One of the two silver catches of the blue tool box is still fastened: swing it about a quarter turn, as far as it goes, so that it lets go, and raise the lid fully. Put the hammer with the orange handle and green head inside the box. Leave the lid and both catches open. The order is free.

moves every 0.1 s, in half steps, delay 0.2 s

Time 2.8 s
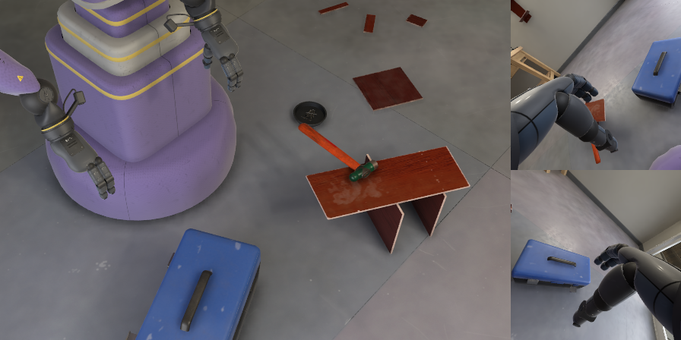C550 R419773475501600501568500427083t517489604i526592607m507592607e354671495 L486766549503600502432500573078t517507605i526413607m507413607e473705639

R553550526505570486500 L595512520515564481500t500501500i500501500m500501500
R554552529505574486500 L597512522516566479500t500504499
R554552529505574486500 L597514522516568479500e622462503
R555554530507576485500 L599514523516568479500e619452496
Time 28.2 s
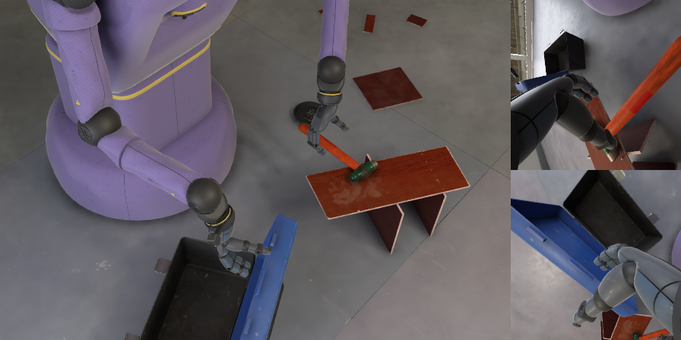C550 R505810449586547479454588511083t517489604i526592607m507592607e420762502 L558836563555582484573463557075t517505606i526415607m507415607e552743638

hold
hold
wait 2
R489494504494494501500 L502508501498500503500t500495500i500504500m500504500
R481490508492486501500 L509518502495500506500
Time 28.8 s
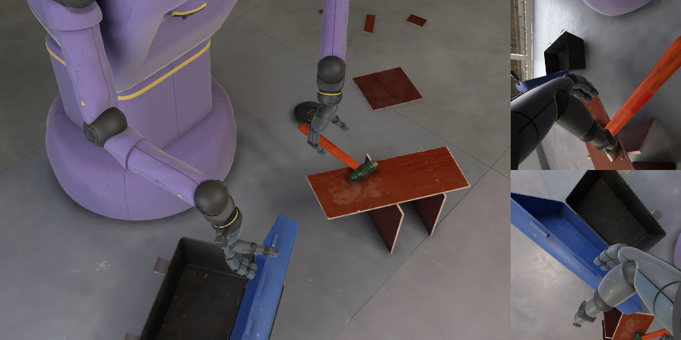C550 R508810448586547479454588511083t517489604i526592607m507592607e423761501 L558836563555582484573463557075t517505606i526415607m507415607e552743638

R476490512490482503500 L512520501495500506500i500504500m500504500
R472488514488480503500 L510520500495502506500t500496500i500504500m500504500
R472486514488478503500 L509520502495502506500t500496500i500504500m500504500
R473486512488478503500 L509520502495500504500t500496500i500505500m500505500
